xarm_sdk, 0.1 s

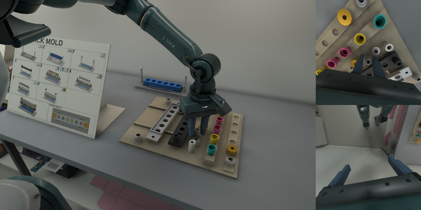R 317 -153 492, 0 0 -100, 0 100 0, 110. L 328 421 35, 0 0 -100, -94 -33 -1, 26. Base. Camera 246 -42 425, -7 84 -54, 100 8 0
right.set_servo_cartesian([316.8, -153.4, 492.3, 179.9, 0.0, 180.0])
right.set_gripper_position(850)
left.set_servo_cartesian([327.7, 421.2, 34.8, -179.7, 0.1, -70.9])
left.set_gripper_position(200)
base.move(0.0, 0.0, 0.0)

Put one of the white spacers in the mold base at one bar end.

left.set_servo_cartesian([327.8, 421.2, 35.1, -179.7, 0.1, -70.8])
